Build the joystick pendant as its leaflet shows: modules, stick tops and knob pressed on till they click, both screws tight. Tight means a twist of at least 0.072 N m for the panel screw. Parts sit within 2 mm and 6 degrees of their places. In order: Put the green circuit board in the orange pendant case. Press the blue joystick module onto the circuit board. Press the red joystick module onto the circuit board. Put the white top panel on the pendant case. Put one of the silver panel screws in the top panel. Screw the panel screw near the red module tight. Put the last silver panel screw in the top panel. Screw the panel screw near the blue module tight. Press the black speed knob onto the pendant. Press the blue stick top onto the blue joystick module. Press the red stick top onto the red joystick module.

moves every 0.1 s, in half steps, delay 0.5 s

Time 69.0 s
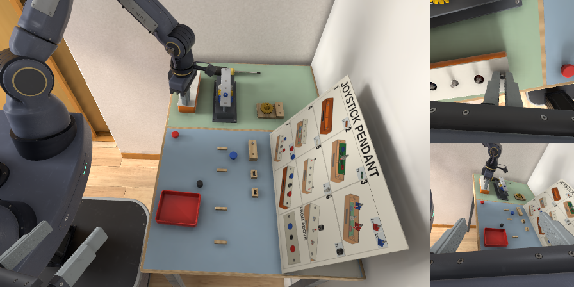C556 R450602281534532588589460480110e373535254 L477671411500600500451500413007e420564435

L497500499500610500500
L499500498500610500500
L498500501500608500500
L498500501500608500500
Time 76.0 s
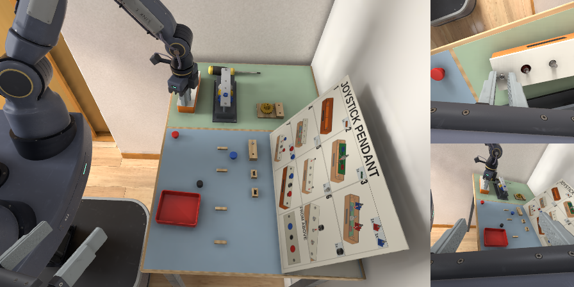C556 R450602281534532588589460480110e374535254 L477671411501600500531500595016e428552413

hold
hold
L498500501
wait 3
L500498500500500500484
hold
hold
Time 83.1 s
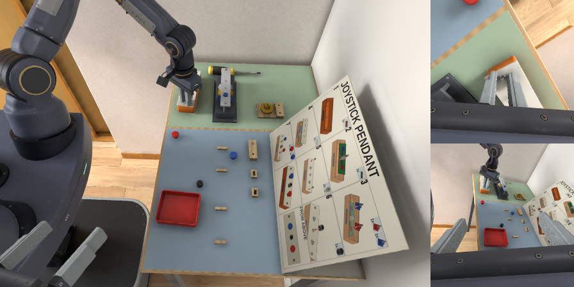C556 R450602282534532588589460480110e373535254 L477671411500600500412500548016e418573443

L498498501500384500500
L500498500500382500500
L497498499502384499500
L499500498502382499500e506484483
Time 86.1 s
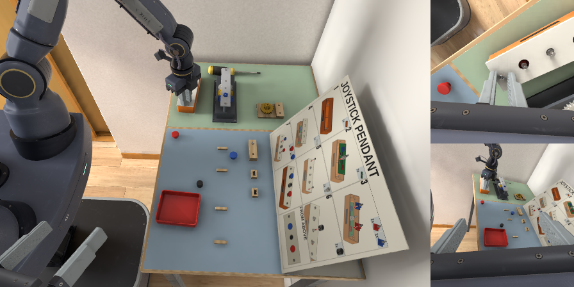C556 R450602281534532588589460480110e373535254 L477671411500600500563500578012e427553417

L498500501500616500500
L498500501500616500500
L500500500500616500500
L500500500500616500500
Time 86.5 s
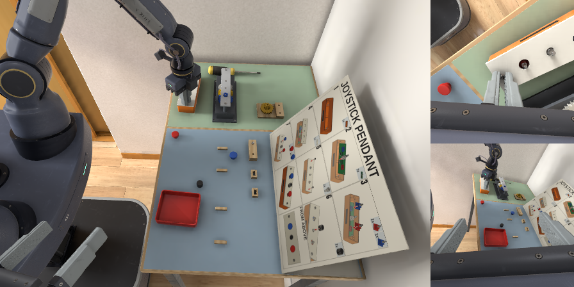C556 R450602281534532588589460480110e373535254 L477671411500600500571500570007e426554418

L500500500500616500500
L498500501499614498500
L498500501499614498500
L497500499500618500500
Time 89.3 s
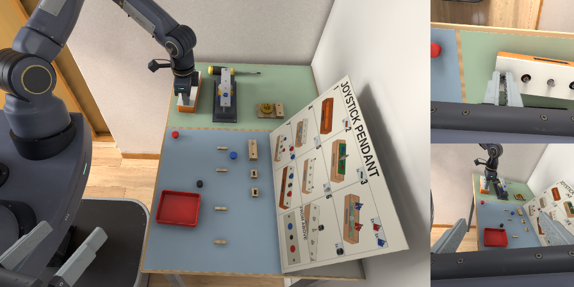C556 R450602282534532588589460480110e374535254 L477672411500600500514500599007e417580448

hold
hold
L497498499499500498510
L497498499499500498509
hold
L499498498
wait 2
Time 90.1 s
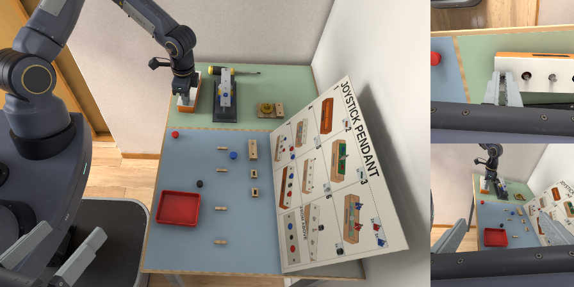C556 R450602282534532588589460480110e374535254 L477672411500600500516500599007e417580448

L498498501500474500500
L498498501500432500500
L497498499500398500500
L497498499500386500500
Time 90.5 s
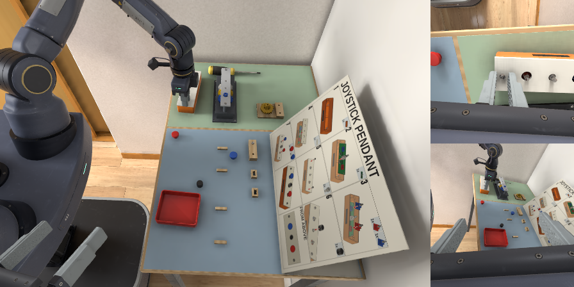C556 R450602281534532588589460480110e374535254 L477671411500600500516500599016e417580448

L497498499500382500500
L500498500500382500500e505482485
L499498498500382500500
L498498501500384500500
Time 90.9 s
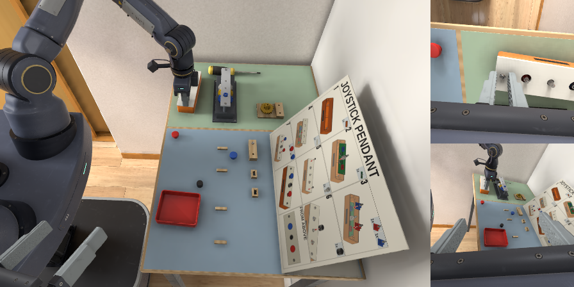C556 R450602282534532588589460480110e374535254 L477671411501600500486500599016e417577447

L497498499500386500500
L497498499500384500500
L500498500499384498500
L498498501499382498500
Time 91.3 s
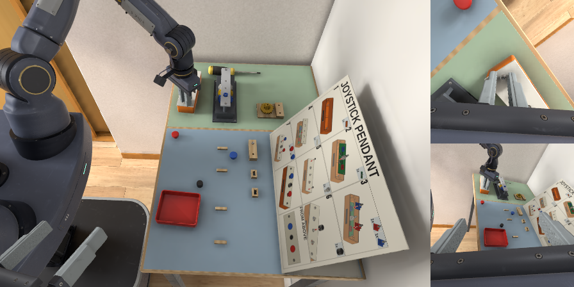C556 R450602281534532588589460480110e373535254 L477672411500600500417500556016e418573443

L497498499500384500500
L497498499500384500500
L500498500500384500500
L498500501500386500500
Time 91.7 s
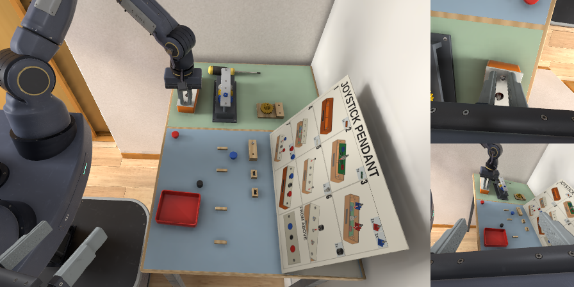C556 R450602281534532588589460480110e373535254 L477671411500600500402500478016e419568439

L498498501500384500500
L497498499500384500500
L497498499500382500500
L499498498500382500500
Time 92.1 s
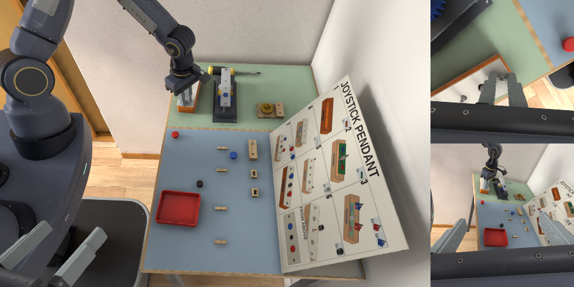C556 R450602281534532588589460480110e373535254 L477671411500600500449500414016e421564434

L500498500500384500500
L498498501500386500500
L498500501500384500500e505488481
L497500499500384500500
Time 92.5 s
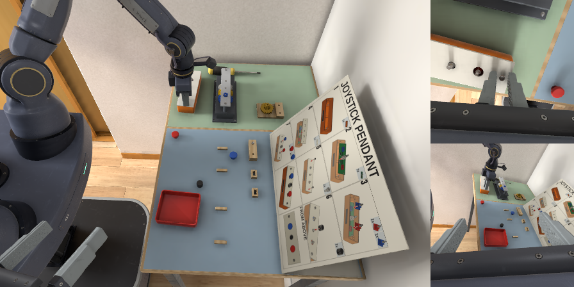C556 R450602281534532588589460480110e373535254 L477672411500600500529500404016e422560429

L497498499500384500500
L497498499500384500500
L498498501500384500500
L498498501500384500500
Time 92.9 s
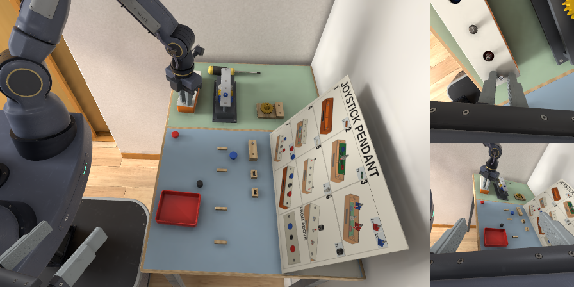C556 R450602281534532588589460480110e373535254 L477671411500600500590500456016e424557425

L500498500500406500500
L499498498500450500500
hold
hold
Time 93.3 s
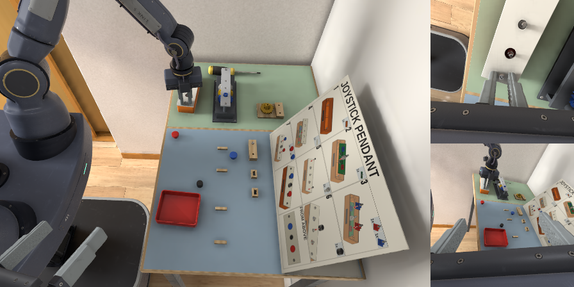C556 R450602281534532588589460480110e373535254 L477672411500600500593500536016e425554420

hold
L498500501500500500484
hold
hold
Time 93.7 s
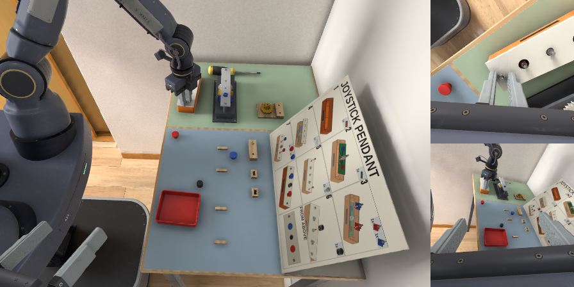C556 R450602281534532588589460480110e373535254 L477671411501600500563500578016e426553417

hold
hold
L497498499
L497498499500526500500
L497498499500568500500
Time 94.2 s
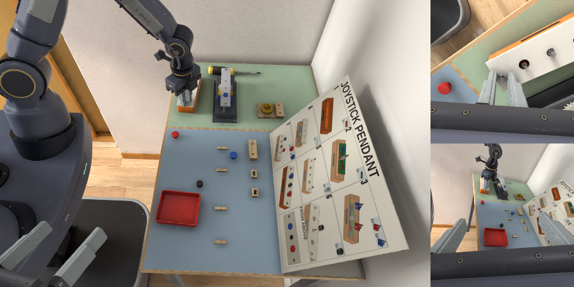C556 R450602281534532588589460480110e373535254 L477671411500600500563500578016e426553417

L498498501500602500500
L498500501500616500500
L500500500500618500500
L500498500500614500500
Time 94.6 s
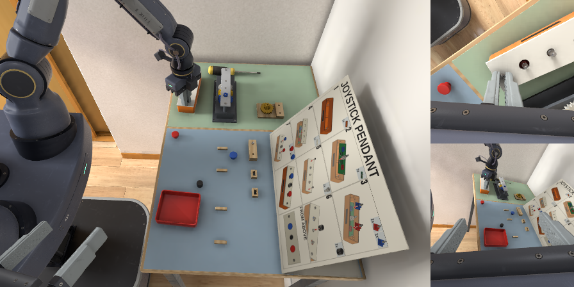C556 R450602281534532588589460480110e373535254 L477671411500600500564500577008e426553417

L500498500499614498500
L498500501499618498500
L497500499500616500500
L497498499502614499500
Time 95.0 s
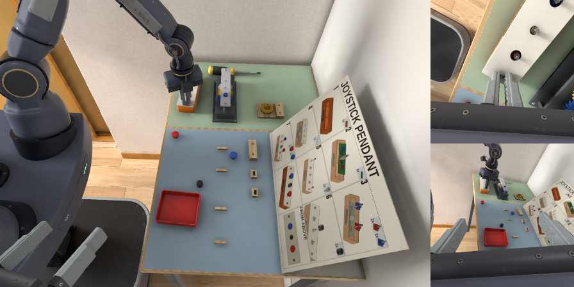C556 R450602281534532588589460480110e373535254 L477672411500600500599500517008e425556422

L497498499500618500500
L497498499500616500500
L498498501500614500500
L500500500499616498500
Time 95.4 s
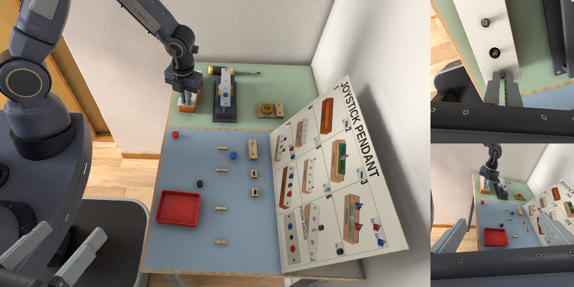C556 R450602281534532588589460480110e373535254 L477672411500600500580500440008e423559427

L500500500500618500500
L497498499500616500500
L497498499500616500500e492526529
L497500499500618500500
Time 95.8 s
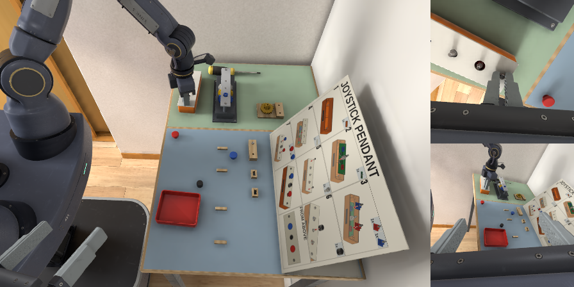C556 R450602281534532588589460480110e373535254 L477672411500600500511500401008e422562432

L497500499500616500500
L499498498500618500500
L497498499500618500500
L498498501500618500500
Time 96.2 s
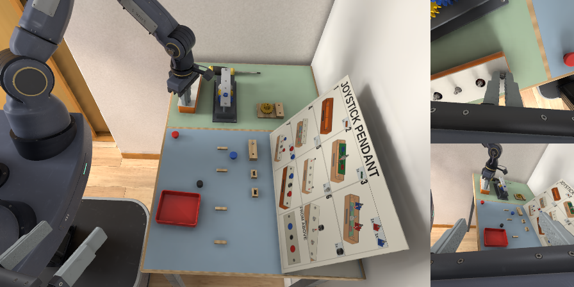C556 R450602281534532588589460480110e373535254 L477672411500600500434500425008e420566437

L498500501500614500500
L500498500500618500500
L499498498500618500500
L497498499500618500500
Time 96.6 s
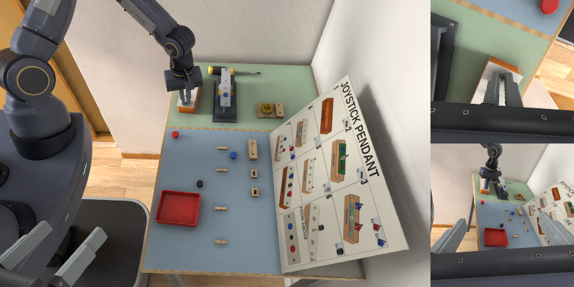C556 R450602281534532588589460480110e373535254 L477672411501600500400501498008e419571442

L497500499500614500500
L498498501500616500500e497532519
L500498500502590499500
L498500501502550499500
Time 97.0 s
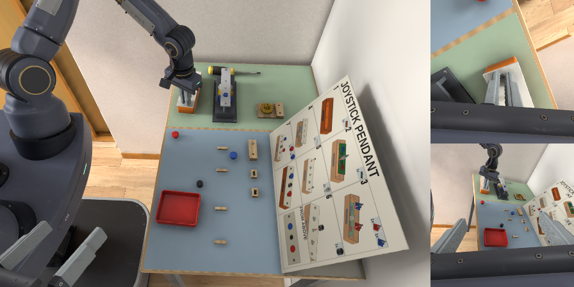C556 R450602281534532588589460480110e373535254 L477672411501600500430501572008e418575445

hold
L497498499500502500500
hold
hold
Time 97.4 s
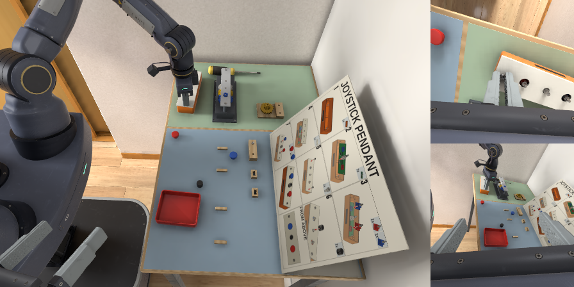C556 R450602281534532588589460480110e373535254 L477672411500600500503500600007e417581449

L497498499500500500510
L497498499500500500509
hold
hold
L500498500500476500500
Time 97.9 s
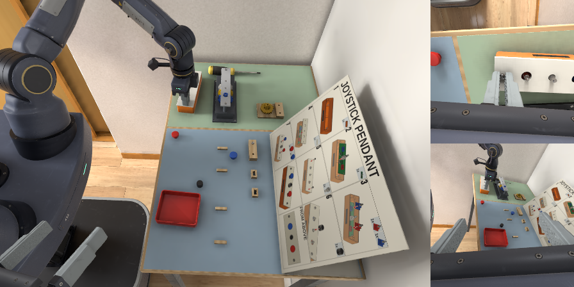C556 R450602282534532588589460480110e373535254 L477672411500600500516500599007e417581449

L500498500500432500500
L499498498500400500500
L497496499500388500500
L497498499500384500500
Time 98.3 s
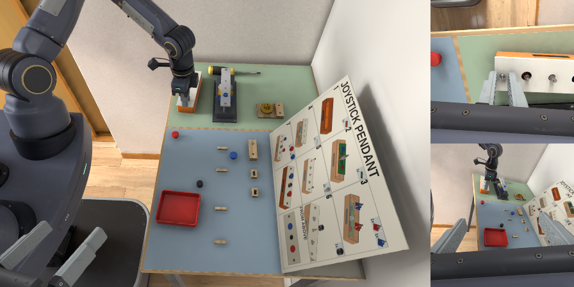C556 R450602281534532588589460480110e373535254 L477672411500600500516500599016e416581449

L498498501500386500500
L497498499500388500500
L498498501499388498500e503482486
L499498498499386498500
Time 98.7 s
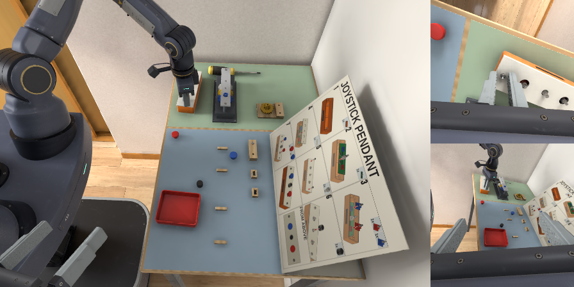C556 R450602281534532588589460480110e373535254 L477672411500600500457500590016e417577446

L498498501500386500500
L499498498500386500500
L497500499500386500500
L498498501499386498500
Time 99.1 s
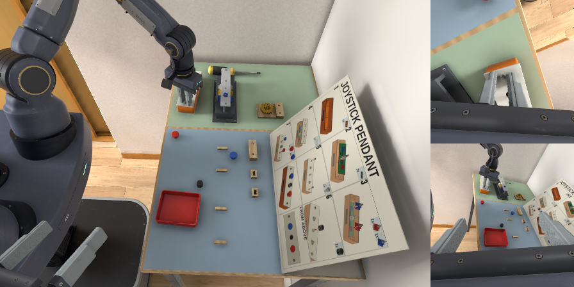C556 R450602281534532588589460480110e373535254 L477671411500600500406500533016e418572442

L498498501500386500500
L497498499500388500500
L499498498500386500500
L497498499500386500500
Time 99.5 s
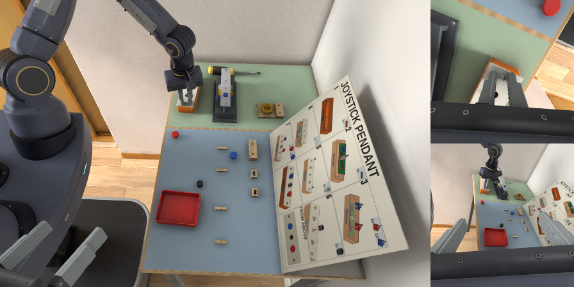C556 R450602281534532588589460480110e373535254 L477672411500600500411500454016e420568438

L498498501500386500500
L498498501500388500500
L500498500500386500500
L500498500500386500500
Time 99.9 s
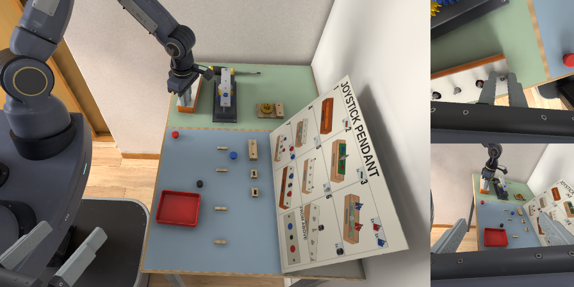C556 R450602281534532588589460480110e373535254 L477672411500600500471500404016e421563434

L498498501502386499500e505488481
L497498499502384499500
L497500499500386500500
L499498498500388500500
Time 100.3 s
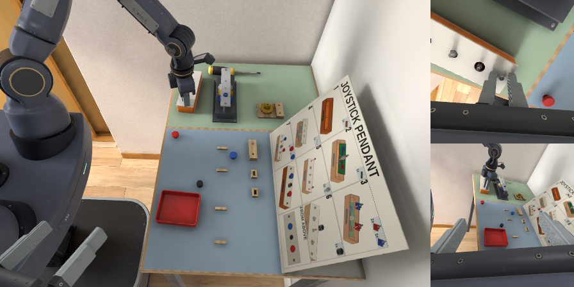C556 R450602281534532588589460480110e373535254 L477671411500600500548500412016e423560429

L498498501500386500500
L498498501500386500500
L497500499500388500500
L497498499500410500500
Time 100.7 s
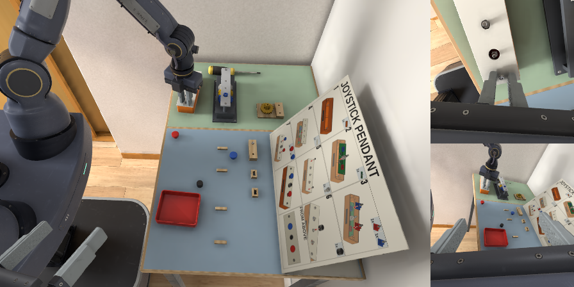C556 R450602281534532588589460480110e373535254 L477671411500600500597500474016e424557425

L497498499500454500500
hold
hold
hold
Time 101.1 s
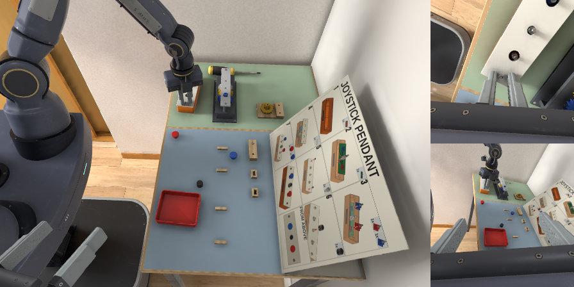C556 R450602281534532588589460480110e373535254 L477672411500600500585500552016e426554420

L500498500500500500484
hold
hold
L497500499
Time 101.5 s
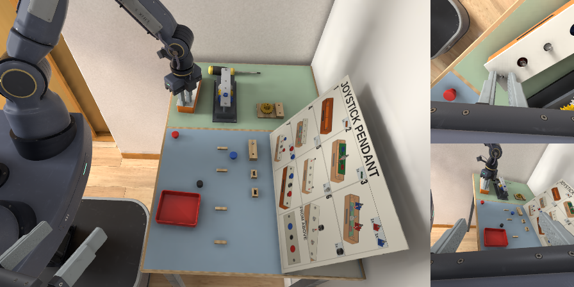C556 R450602281534532588589460480110e373535254 L477671411500600500573500568016e426554418

hold
hold
L497500499500524500500
L497500499500566500500
L498500501500598500500
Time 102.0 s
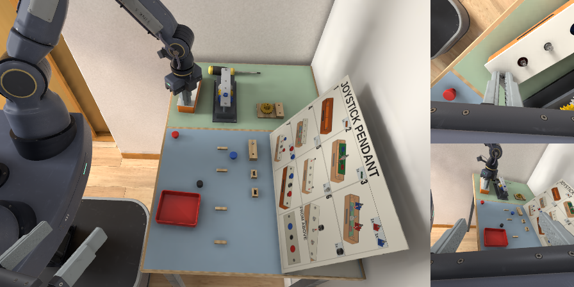C556 R450602281534532588589460480110e373535254 L477671411500600500573500569007e426554418

L498500501500610500500
L498500501499608498500
L500500500499612498500
L500500500500612500500
L500500500500610500500
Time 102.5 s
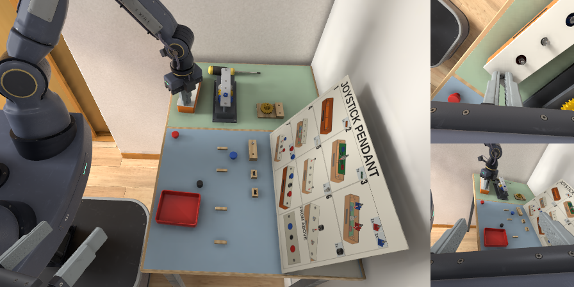C556 R450602281534532588589460480110e373535254 L477671411500600500590500544007e425555421

L498502501500610500500
L498502501499612498500
L498504501499610498500
L498506501500610500500
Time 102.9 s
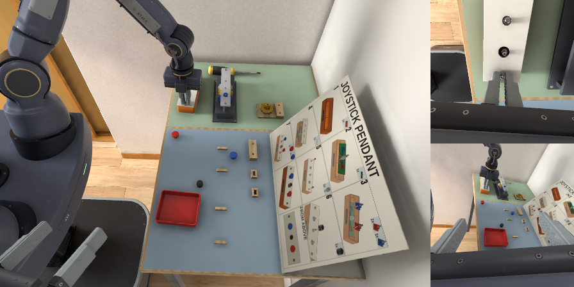C556 R450602281534532588589460480110e373535254 L477671411500600500595500468007e424558426

L498508501500610500500
L499508498500610500500
L499510498500610500500
L499512498500612500500
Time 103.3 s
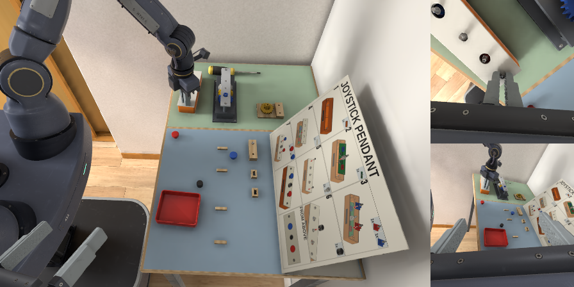C556 R450602281534532588589460480110e374535254 L477671411500600500545500411007e422561431

L497512499498608501500
L497512499498608501500
L497512497498588501500
L497512497498548501500
